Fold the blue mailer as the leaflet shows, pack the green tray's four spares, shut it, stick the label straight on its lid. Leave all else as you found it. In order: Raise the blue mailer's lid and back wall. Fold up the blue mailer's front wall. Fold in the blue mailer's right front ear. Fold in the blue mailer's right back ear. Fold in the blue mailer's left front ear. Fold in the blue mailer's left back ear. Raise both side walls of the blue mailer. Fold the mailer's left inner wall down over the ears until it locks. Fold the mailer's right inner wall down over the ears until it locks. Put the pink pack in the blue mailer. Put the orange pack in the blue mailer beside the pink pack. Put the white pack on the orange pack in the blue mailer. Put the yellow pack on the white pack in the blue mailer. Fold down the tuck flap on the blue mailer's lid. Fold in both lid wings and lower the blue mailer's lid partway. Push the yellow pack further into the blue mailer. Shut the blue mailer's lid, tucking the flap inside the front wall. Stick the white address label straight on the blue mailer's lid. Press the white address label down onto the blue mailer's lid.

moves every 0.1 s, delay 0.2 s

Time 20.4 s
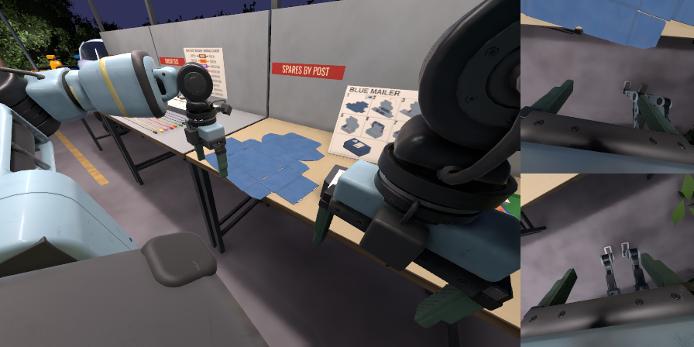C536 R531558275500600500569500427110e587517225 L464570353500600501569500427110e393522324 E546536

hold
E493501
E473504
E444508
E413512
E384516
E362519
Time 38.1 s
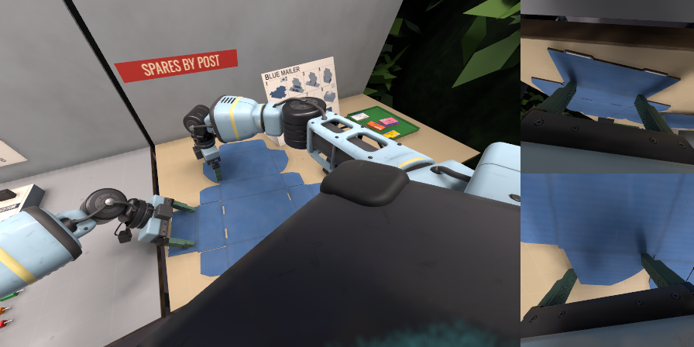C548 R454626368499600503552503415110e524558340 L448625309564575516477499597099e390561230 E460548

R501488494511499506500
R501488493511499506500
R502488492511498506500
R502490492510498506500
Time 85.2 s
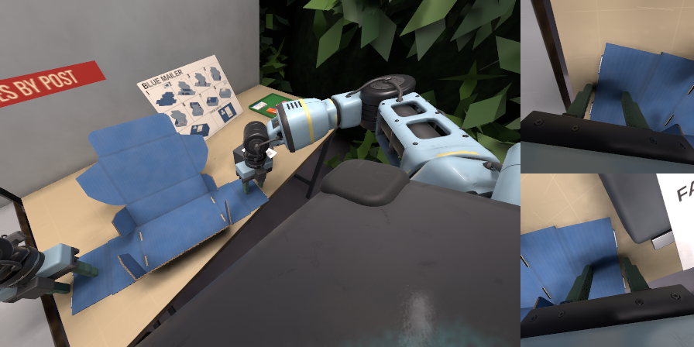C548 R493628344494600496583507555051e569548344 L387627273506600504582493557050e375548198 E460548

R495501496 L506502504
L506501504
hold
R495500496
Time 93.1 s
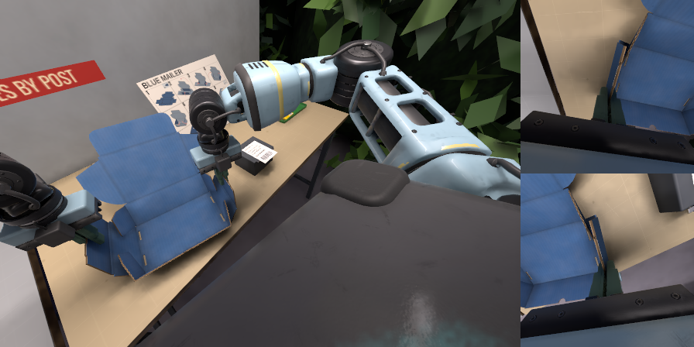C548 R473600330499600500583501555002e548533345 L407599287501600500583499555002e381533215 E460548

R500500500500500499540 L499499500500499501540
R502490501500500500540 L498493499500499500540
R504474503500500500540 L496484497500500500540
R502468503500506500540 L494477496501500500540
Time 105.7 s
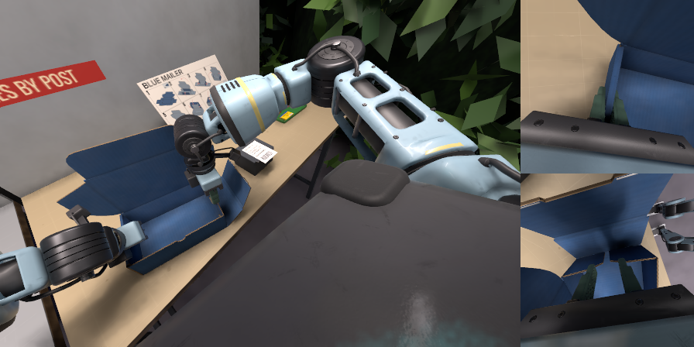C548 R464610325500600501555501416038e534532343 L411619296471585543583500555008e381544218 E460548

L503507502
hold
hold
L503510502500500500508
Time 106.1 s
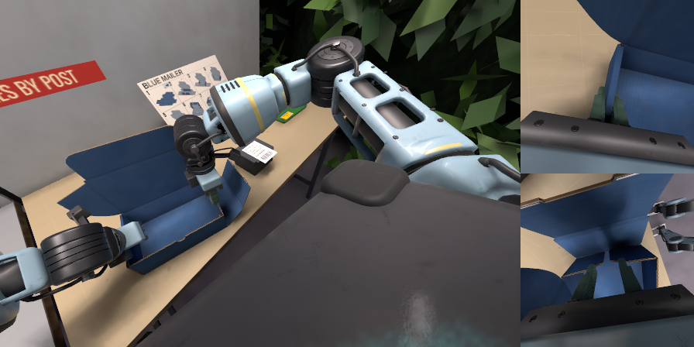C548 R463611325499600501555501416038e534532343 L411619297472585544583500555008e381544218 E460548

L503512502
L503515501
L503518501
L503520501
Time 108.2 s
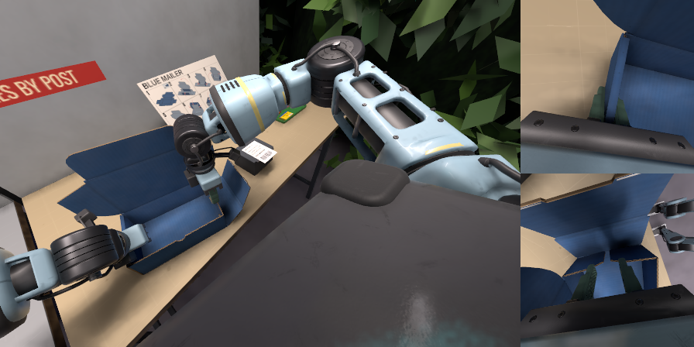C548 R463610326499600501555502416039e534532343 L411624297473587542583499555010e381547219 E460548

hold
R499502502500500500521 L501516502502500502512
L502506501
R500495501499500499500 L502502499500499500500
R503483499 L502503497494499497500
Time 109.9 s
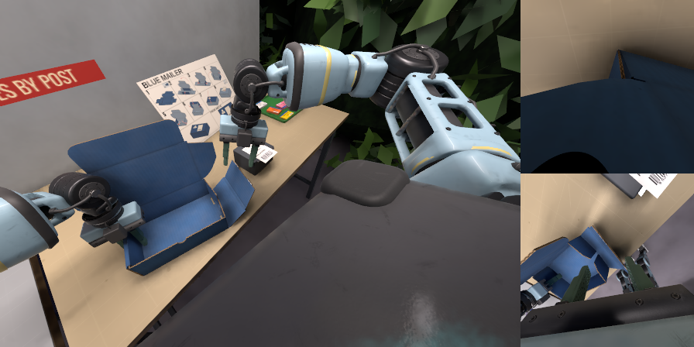C548 R485589339479597489595523519060e571535343 L413626294512598484583499555021e389550231 E460548

R515531510502484505500
R506525505
R501511502
hold
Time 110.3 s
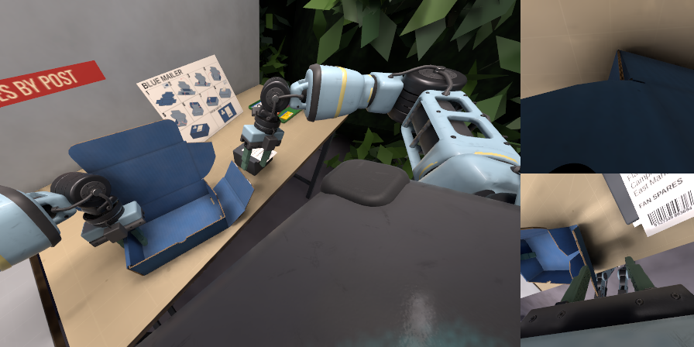C548 R495600345474595483579531552060e584542340 L413626294511598484583500555021e390550232 E460548

R500501500
R500501500500499500500
hold
R499503499499500501500 L500504499499500500479
R499511496498501503500
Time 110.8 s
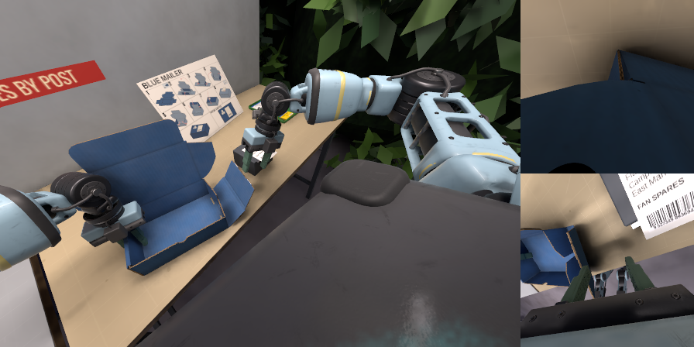C548 R495602345474595483579531552060e584543340 L413626294511598484583500555021e390550232 E460548

R499518494496501505500
R499521492495501507500
R495518491496502507500
R483510486496501506500e496504502
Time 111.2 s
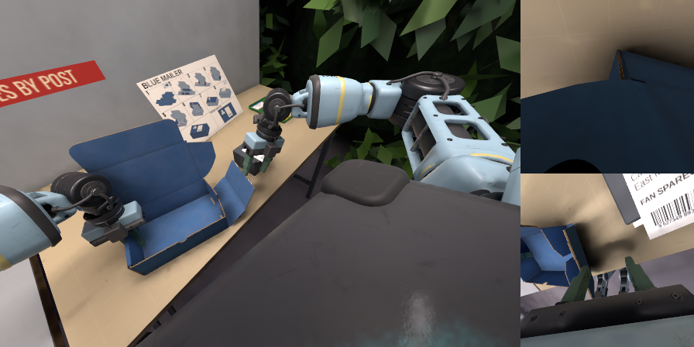C548 R494606343470593480578536551060e585545339 L414626294512598483583499555009e390550232 E460548

R473503483496500506500e485501506
R471499482497500505500
R472499482497500504500
R476496484497500504500
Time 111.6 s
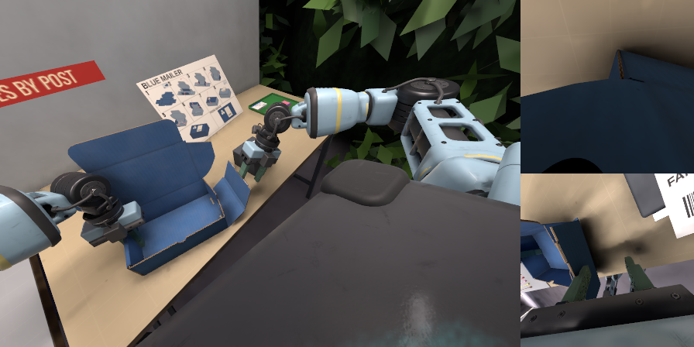C548 R487610337460588474574548547060e582548341 L413626294511598483583500555009e390550232 E460548

R477496485498500503500
R475497484499500502500
R474500485500500501500e476499506
R474503486503500502500e476496506
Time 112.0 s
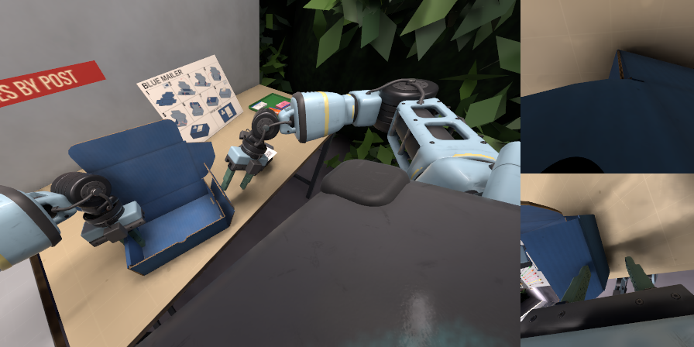C548 R477609331455585472572553546060e577549342 L413626294511598483583500555009e390550232 E460548

R475505488506500503500e478498505
R476506490508500505500
R478508493510500505500
R485511496512500501500
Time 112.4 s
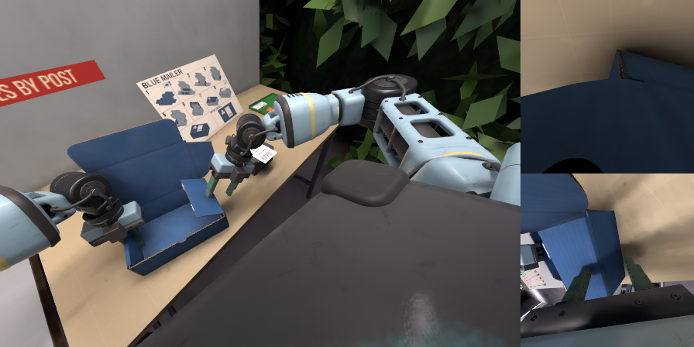C548 R465609324452585476570553548060e565548345 L413626294511598483583500555009e390550232 E460548

R491511500515502497500
R496511503517503495500
R499512505518504493500
R502512506520506491500
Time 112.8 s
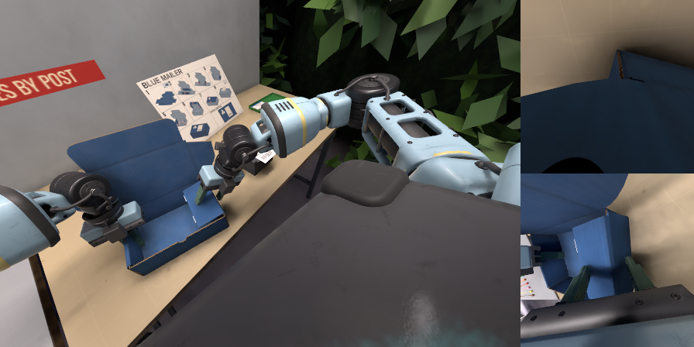C548 R460612323451587491570545556060e559547346 L413626294511598483583500555009e390550232 E460548

R503511507520507490500
R504510507520508491500
R504508507518507492500
R505507506514506495500
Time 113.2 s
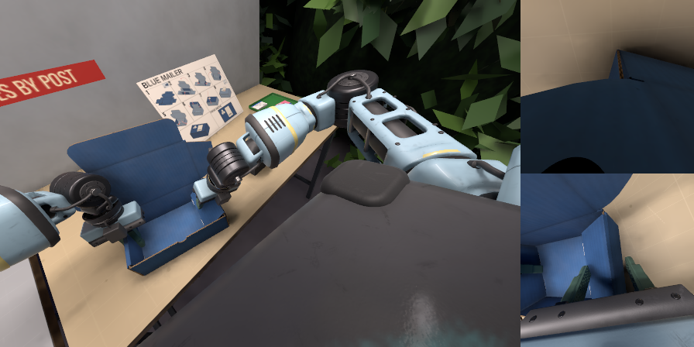C548 R460617325462590520578520559060e548546346 L414626294511598483583500556009e390550232 E460548

R504506505510504497500
R503504503505502499500
hold
hold
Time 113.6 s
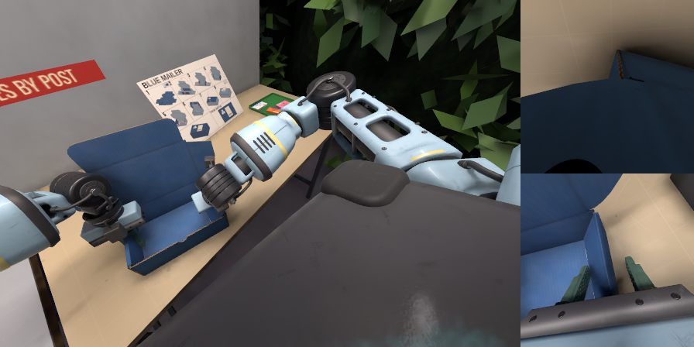C548 R462619327472586542584501554060e538547344 L414626294512598483583500556009e390550232 E460548

hold
R500501500500500499460
R500501500500500499460
R500500501500500500460
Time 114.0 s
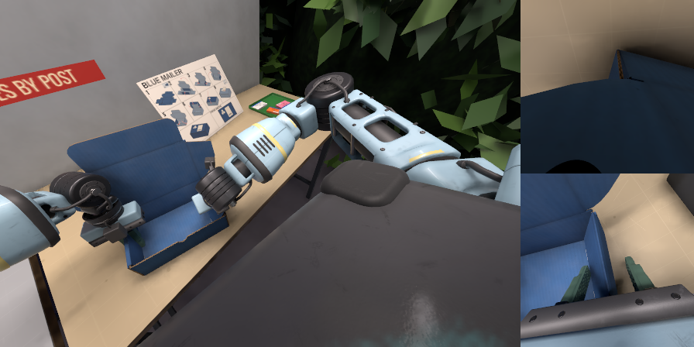C548 R462619327472586543584501554060e537547344 L414626294511598483583500556009e390550232 E460548

R501500502500500500460
R503500503500500499470
L497505498499500501500
hold
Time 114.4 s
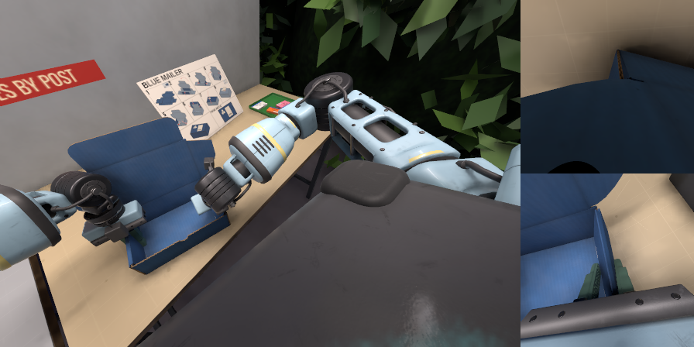C548 R463620327472586543584500554013e538547344 L414626294512598484583499556009e390550231 E460548

R499501500
R499504500
R499505500
R499505500
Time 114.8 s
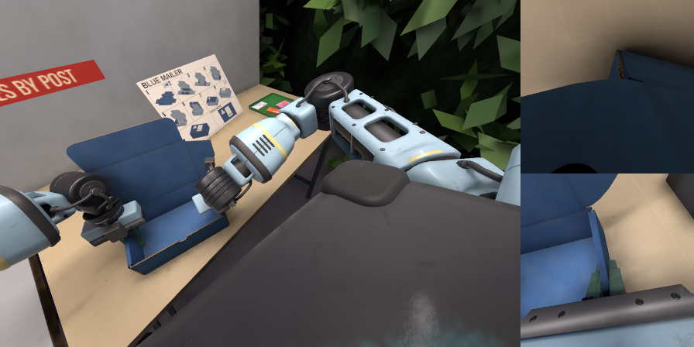C548 R463620327473586543584499554008e537547344 L414626294512598484583499556009e390550232 E460548

hold
hold
R499508500500501501508
R499510500
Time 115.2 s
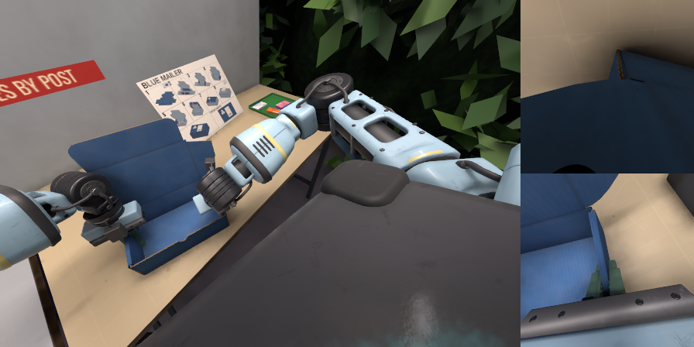C548 R463620327472586543584500554008e537548344 L414626294512598484583499556009e390550232 E460548

R499514500
R499517500
R499519499498500499508
R500520499e496507498
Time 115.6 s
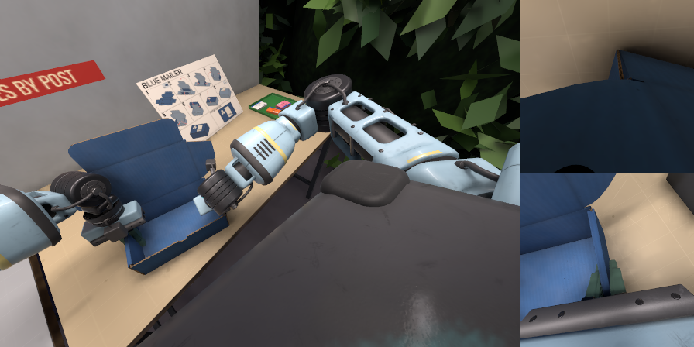C548 R463621328471585545584500554010e537549344 L414626295512598484583499556009e390550232 E460548

R499520500
R499521500
R499521501
R499522501
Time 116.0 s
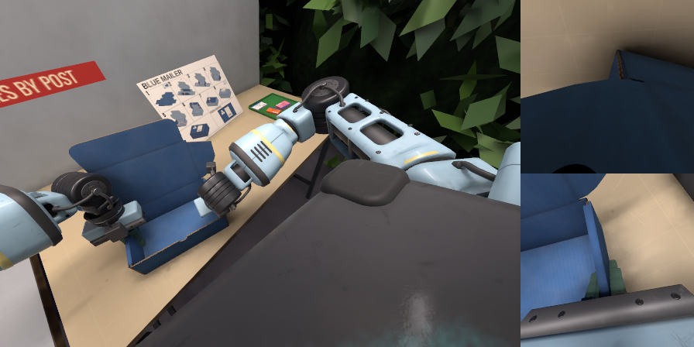C548 R462625328473586542584500554010e536550345 L413626295512598484583499556009e390551233 E460548

hold
hold
hold
hold
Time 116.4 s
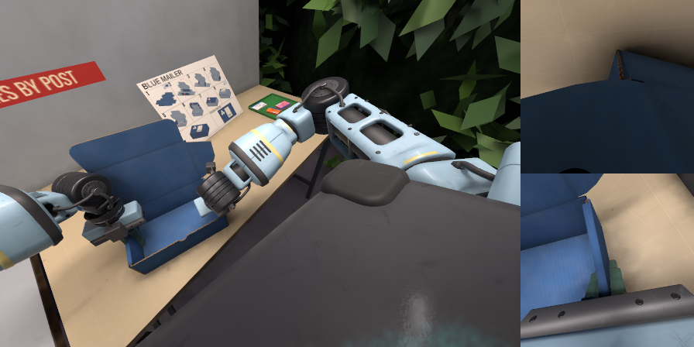C548 R462625328474587541584500554010e536550345 L413626295512598484583499556009e390551233 E460548

hold
hold
R498515502503500502490 L500502498499501500500
R498508501 L500500498
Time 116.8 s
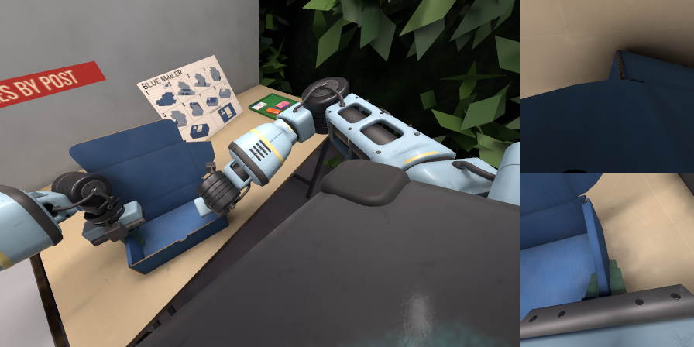C548 R462625327474587541584500554010e536550345 L413626295512598484583499556009e390550233 E460548

R498503500
R498498499503500503500
R493497501503498503500 L497500499499500500500
R487498506503496502500 L494500499499497500500
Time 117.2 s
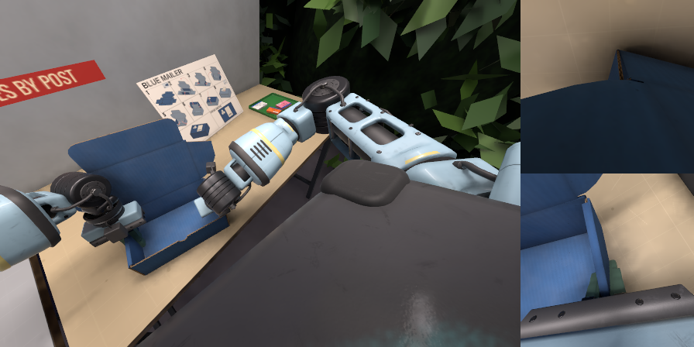C548 R463625327474588541584500554009e537549344 L414626294512598484583500556009e390550231 E460548

R480499511502493502500 L490501500498495499500
R476499513502492502500 L488501500498493499500
R478499511502493502500 L490501499498494499500
R483500508502495503500 L493501499498496499500
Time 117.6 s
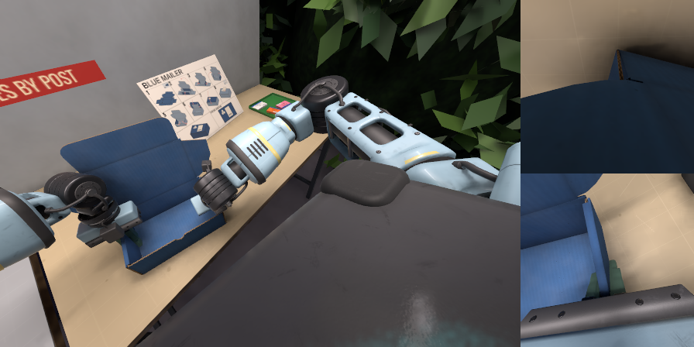C548 R459624329471587540581500558009e536549344 L411626294512598485581500559009e389550230 E460548

R490500504502497503500 L497502499498498499500
R496500502
hold
hold
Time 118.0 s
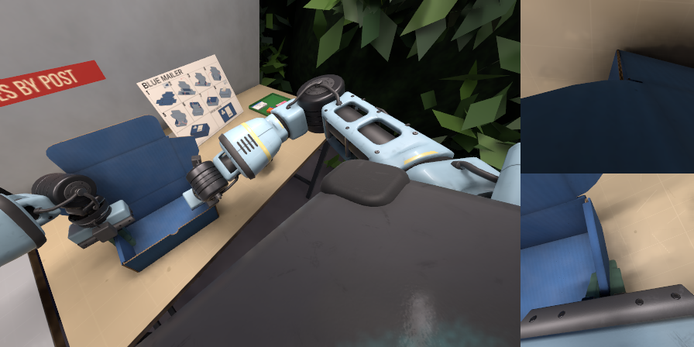C548 R452624333468587538577500564009e533548343 L407626294512598486576500565009e388550229 E460548

B500499501
B502496503
B504492506
B506487510
B508483514
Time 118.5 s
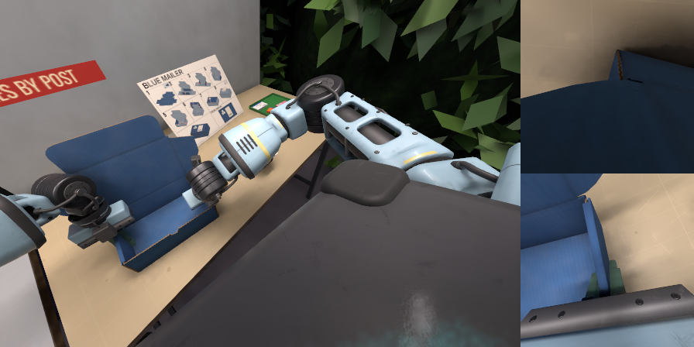C548 R452624333468587538577500564009e533548344 L407626295513598486576499565009e388550229 E460548

B510479517
B511475519
B513472522
B514469524
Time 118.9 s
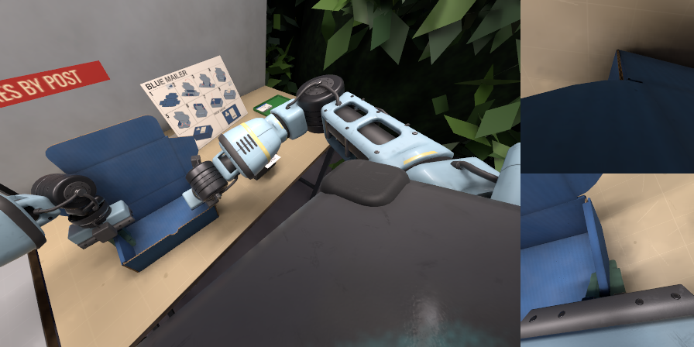C548 R452624333469587538577500564009e533548345 L407626294513598486576499565009e389550230 E460548

L502501500 B515467526
B516465527
B517464529
B518463530
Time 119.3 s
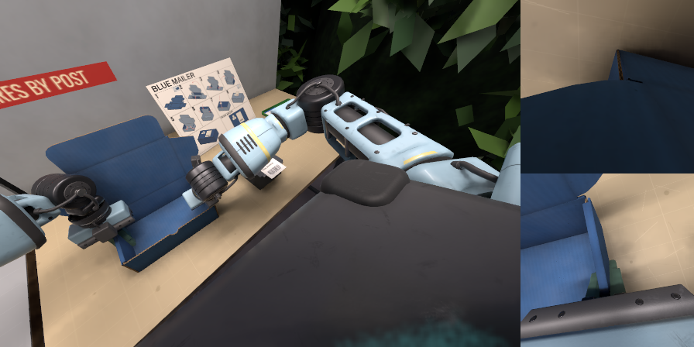C548 R452624333468587538577500564009e533548343 L407626294513598486576500565009e388550229 E460548

B519463530
B518463529
B518463529
B517464529
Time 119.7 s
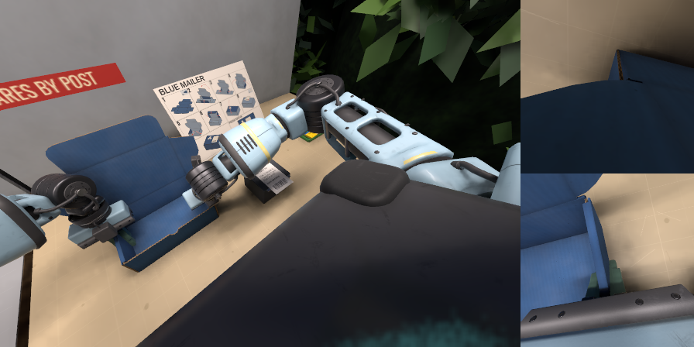C548 R452624333468587538577500564009e533548343 L407626294512598486576500565009e388550229 E460548

B516466527
B515468525
B514471523
B512474521
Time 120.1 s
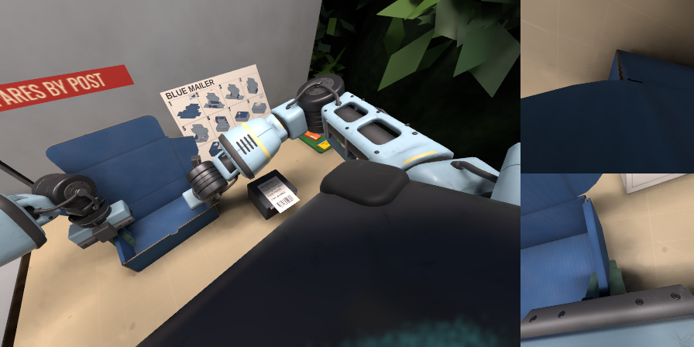C548 R452625333468587538577500564009e533548343 L407626294512598486576500565009e388550229 E460548

B510478518
B508481515
B507485512
B505489508
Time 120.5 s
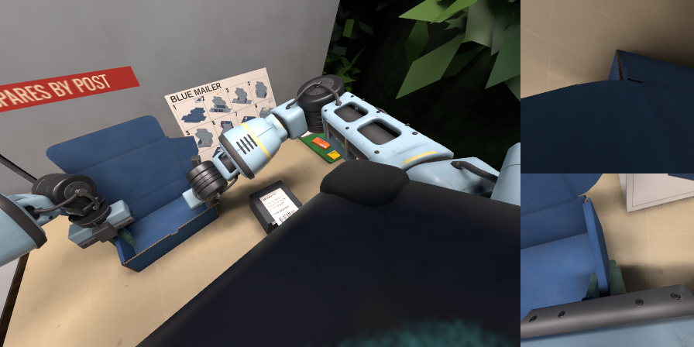C548 R452625333468587537577500564009e533548343 L407626294513598486576500565009e388550229 E460548

B503494505
hold
hold
hold
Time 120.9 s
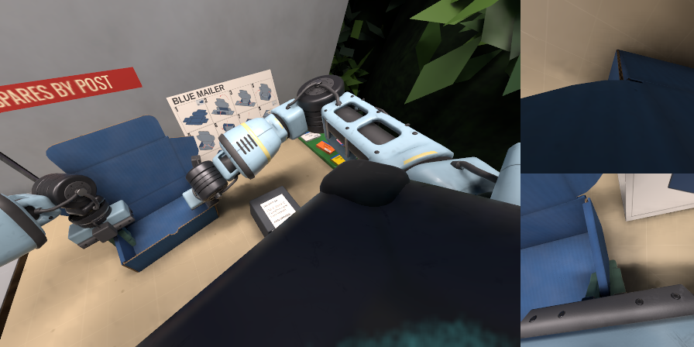C548 R452625332469587537577500564009e533548343 L407626294513598486576500565009e388550229 E460548

hold
hold
R500500500500500500540 L500500500500500500531
R500500500500500500540
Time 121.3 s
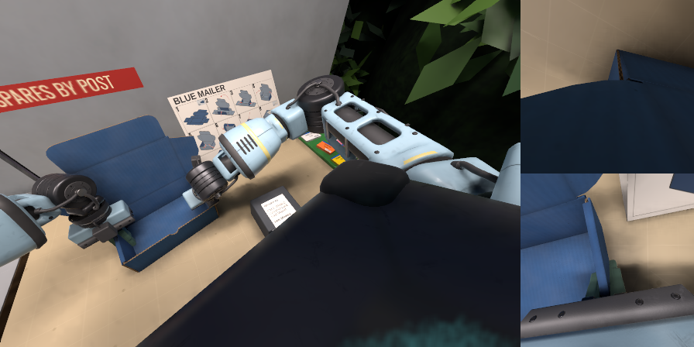C548 R452625333468587538577500564009e533548343 L407626294512598486576500565009e388550229 E460548

R501501500501500501540
R501502501501500501540
R501502501500500500528
hold
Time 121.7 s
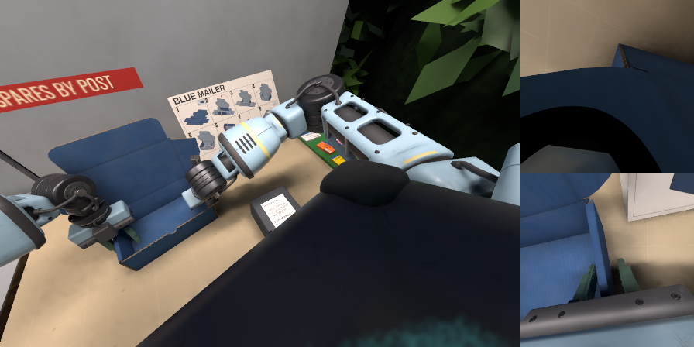C548 R452624333469587538577500564042e533548343 L407626294512598486576500565040e388550229 E460548

hold
hold
R501497501 L500498501501500501500
R501482503501501501500 L500490501504500504500
R502466504500501500500 L500481501507501506500
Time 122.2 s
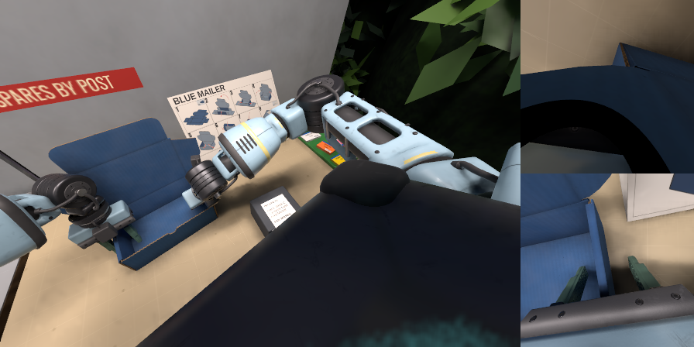C548 R452624333469587537577500564070e533548343 L407626294512598486576500565040e388550229 E460548

R506454499494500495500 L501475500509501507500
R512454496488505491500 L503470498508501507500
R521466500483519492500 L504458494507500506500
R531481505480532492500 L503454486506500505500
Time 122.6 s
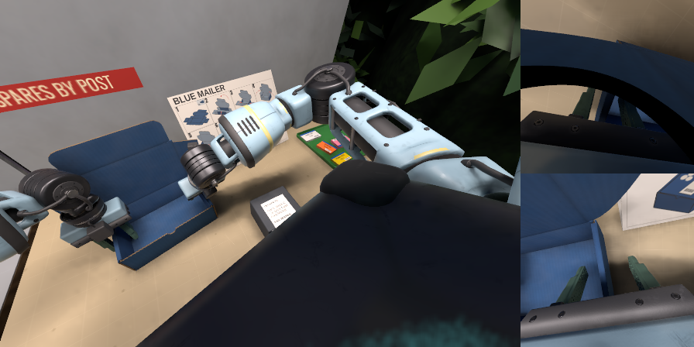C548 R453612333471589535577500564070e536541344 L407619295505600495576500564040e386544225 E460548

R536489508479538492500e522496503 L496466470
R538492511480539493500e526498503 L488480457499500500500e484486457
R541494515484535495500e534501503 L484489453498500498500e486493456
R545497521489528496500e542503501 L485493456498500498500e488496458
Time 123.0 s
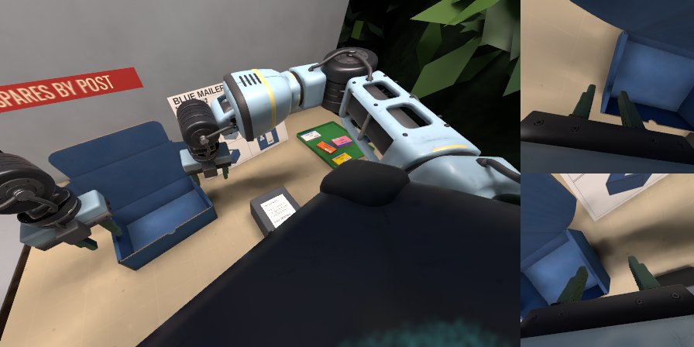C548 R467600335494599513598504521070e546535345 L407601285497600503577500564040e379533210 E460548

R549501527494521498500e548504499 L486495459497500498500e491498460
R551503531498516499500e552504495 L488496467
R552504532500514500500 L494498482
R552504532501514500500 L498499495499500499500
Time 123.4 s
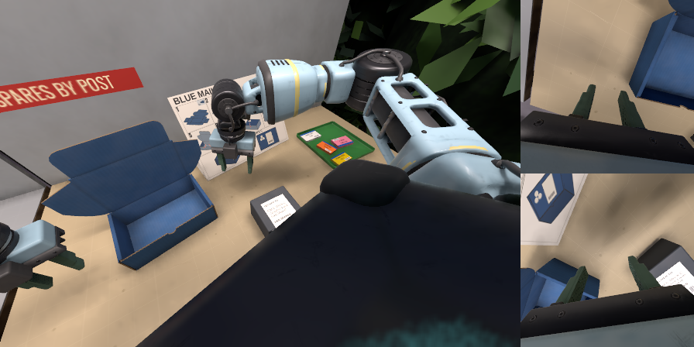C548 R485599343500600500599500485070e561536345 L401598269499600501577500564040e376531196 E460548

R553507532500514499500
R552505533500514499500
R552504532500513500500
R551503531500513500500
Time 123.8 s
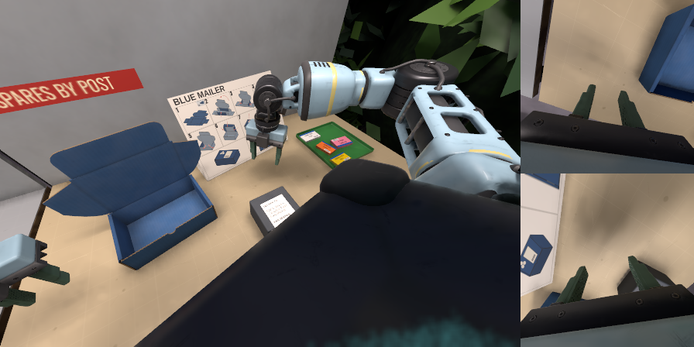C548 R507602357500600500593500464070e582540341 L399598264500600500577500564040e375532192 E460548

R552504532501514500500
R552505532501514499500 L500500500
R552504533500514499500
R551503533500514500500
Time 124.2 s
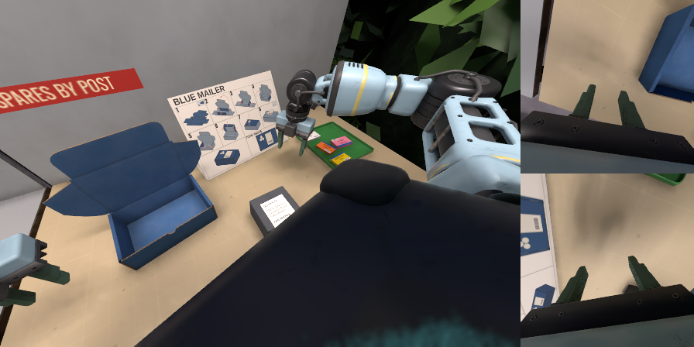C548 R530604371499600500584501446070e597543334 L399598264500600500577500564040e375532192 E460548

R552504532501514500500
R552505532501514500500
R552504532500514499500
R552504532500514499500
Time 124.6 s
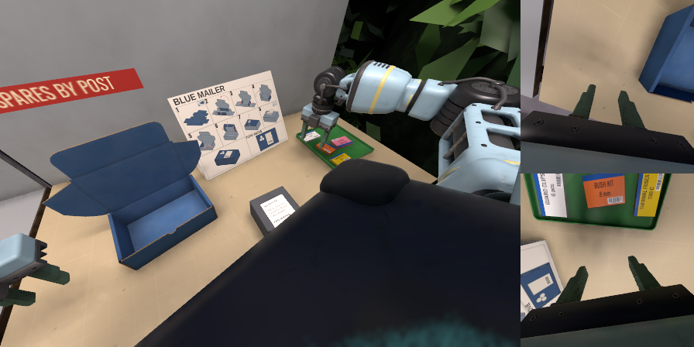C548 R556606386500600500569500427070e605545328 L399598264500600500577500564040e375532192 E460548

R552504533501514500500
R550504531501514500500
R546504528501513499500e489498511
R537507524501510499500
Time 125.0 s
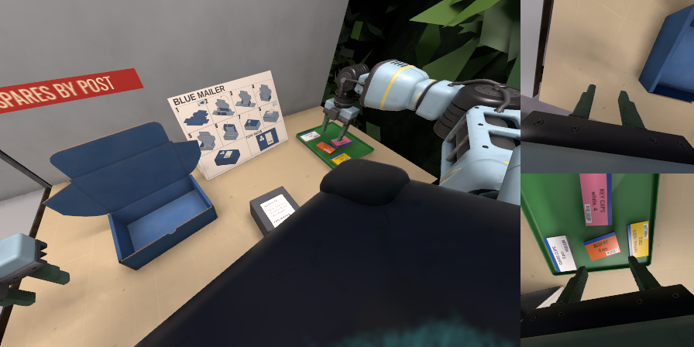C548 R575607398499600500554500416070e605546328 L399598264500600500577500564040e375532192 E460548

R526515518501507499500
R515521510
R506514505500501500500
hold
